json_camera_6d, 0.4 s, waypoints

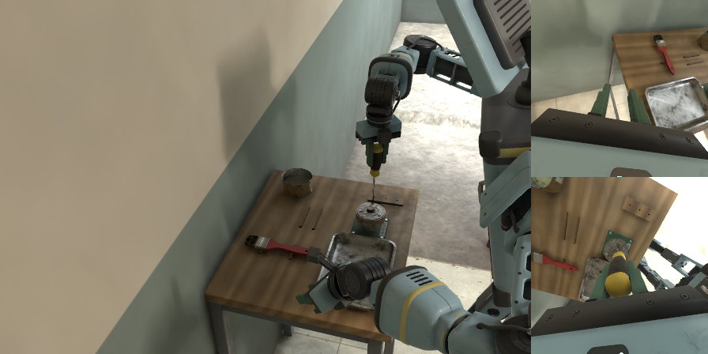R 306 -47 1469, 6 82 58, 96 -21 19, 29. L 92 252 1153, -46 32 83, 69 -46 56, 31. Base. Camera 1053, -7 -82 -57
{"right": {"position": [0.306, -0.047, 1.469], "rotation": [-0.272, -0.541, 0.796, 0.960, -0.205, 0.189], "gripper": 0.029}, "left": {"position": [0.092, 0.252, 1.153], "rotation": [-0.558, -0.830, 0.010, 0.691, -0.458, 0.559], "gripper": 0.031}, "base": [0.000, 0.000, 0.000]}

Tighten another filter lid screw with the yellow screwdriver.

{"right": {"position": [0.305, -0.048, 1.468], "rotation": [-0.231, -0.550, 0.802, 0.972, -0.175, 0.159], "gripper": 0.001}, "left": {"position": [0.092, 0.252, 1.153], "rotation": [-0.558, -0.830, 0.010, 0.691, -0.458, 0.559], "gripper": 0.031}, "base": [0.000, 0.000, 0.000]}
